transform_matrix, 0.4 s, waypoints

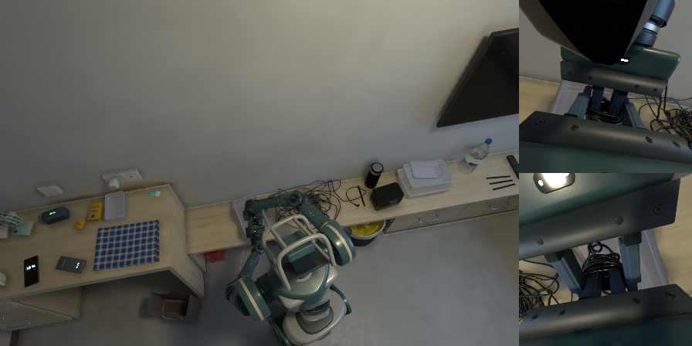R 514 -36 82, -2 -3 -100, 43 90 -4, 14. L 524 -38 119, 91 -41 -10, -41 -91 0, 49. Base. Camera -240 236 1998, 46 -21 -86, -52 -85 -7
right matrix: -0.905 0.425 -0.017 0.514 0.425 0.904 -0.034 -0.036 0.001 -0.038 -0.999 0.082; gripper: 0.014
left matrix: 0.092 -0.411 0.907 0.524 -0.041 -0.911 -0.409 -0.038 0.995 0.000 -0.100 0.119; gripper: 0.049
base: 0.000 0.000 0.000

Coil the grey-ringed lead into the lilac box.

right matrix: -0.910 0.415 -0.012 0.514 0.415 0.909 -0.021 -0.035 0.002 -0.024 -1.000 0.092; gripper: 0.008
left matrix: 0.110 -0.412 0.904 0.524 -0.049 -0.911 -0.409 -0.035 0.993 0.001 -0.120 0.109
